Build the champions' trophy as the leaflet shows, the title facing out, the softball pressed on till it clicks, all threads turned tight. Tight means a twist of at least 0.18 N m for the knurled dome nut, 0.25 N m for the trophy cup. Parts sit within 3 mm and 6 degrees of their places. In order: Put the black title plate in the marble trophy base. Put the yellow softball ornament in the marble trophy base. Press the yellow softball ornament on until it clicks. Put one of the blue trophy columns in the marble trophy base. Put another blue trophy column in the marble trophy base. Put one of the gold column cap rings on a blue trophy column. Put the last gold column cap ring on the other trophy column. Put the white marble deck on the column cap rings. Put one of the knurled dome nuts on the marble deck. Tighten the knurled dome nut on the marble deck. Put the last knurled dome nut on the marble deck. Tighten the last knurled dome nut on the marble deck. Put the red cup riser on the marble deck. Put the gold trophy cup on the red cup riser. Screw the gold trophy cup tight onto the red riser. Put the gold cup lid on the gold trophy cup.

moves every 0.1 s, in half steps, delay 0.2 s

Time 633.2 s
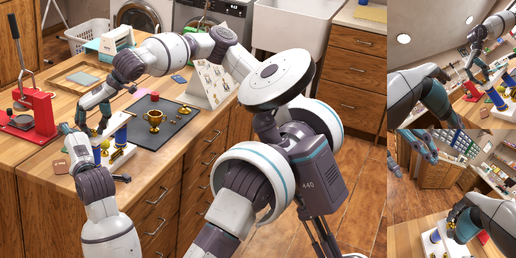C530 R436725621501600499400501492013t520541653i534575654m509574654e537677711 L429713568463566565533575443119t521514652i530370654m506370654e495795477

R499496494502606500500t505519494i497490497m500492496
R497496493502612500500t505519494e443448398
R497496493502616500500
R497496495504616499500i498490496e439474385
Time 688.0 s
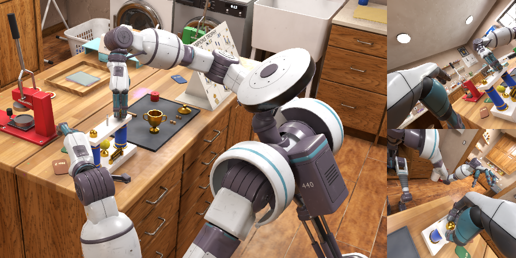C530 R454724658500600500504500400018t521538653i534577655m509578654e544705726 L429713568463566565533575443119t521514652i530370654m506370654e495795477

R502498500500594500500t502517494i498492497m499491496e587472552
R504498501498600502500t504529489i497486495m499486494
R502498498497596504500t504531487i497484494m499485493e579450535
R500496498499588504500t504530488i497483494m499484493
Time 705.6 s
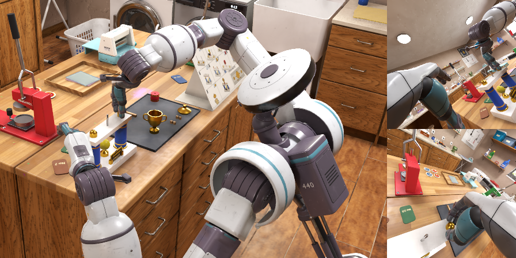C530 R454724657501600500453500588026t521535653i534581654m509582654e549661712 L429713568463566565533575443119t521514652i530370654m506370654e495796477

R502502502498390502500m500499500
R503500505498398502500e568566572
R501504504496404499500
R500502502496412499500
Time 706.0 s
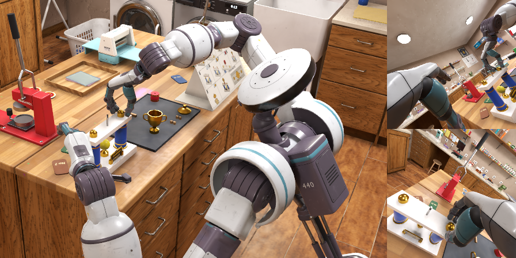C530 R454723657501600502404500528031t521533653i534584654m509584654e564672728 L429713568463566565533575443119t521514652i530370654m506370654e495796477

R499504504496416499500e519568533
R499502504496418499500
R500502502496420499500
R500504502496420497500e473564504
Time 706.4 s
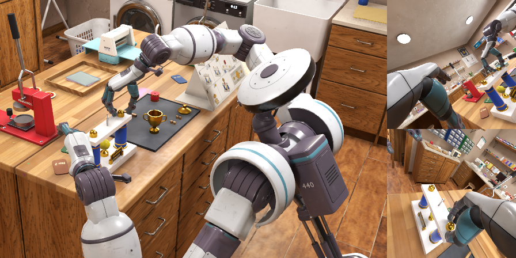C530 R454723657500600502406501466031t521532653i534584654m509584654e568685736 L429713568463566565533575443119t521514652i530370654m506370654e495796477

R498504502496416497500
R498502500496412497500e442560483
R498502500499408496500
R498502498501400496500e412538454
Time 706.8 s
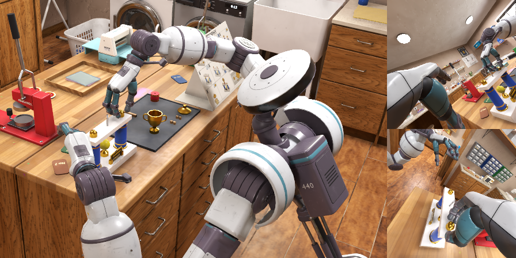C530 R454723658499600501443500418031t521532653i534584654m509584654e561698735 L429713568463566565533575443119t521514652i530370654m506370654e494795477

R498506498499402496500t500502500m500499500
R496504497499436496500t500505500i500497500m500496500e440510460
R498506498501474496500t500508500i500493500m500492500
Rt500504500i500490500m500494500
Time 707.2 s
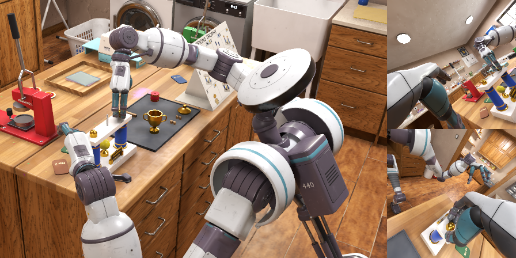C530 R453724657499600499502499400028t521534653i534584654m509582654e546705727 L428713568463566565533575443119t521514652i530370654m506370654e495795477

Rt500504500i500497500m500496500
Rt501499500i500497500m500501500
Rt501506499m500497499
Rt502519494i499492498m499492497
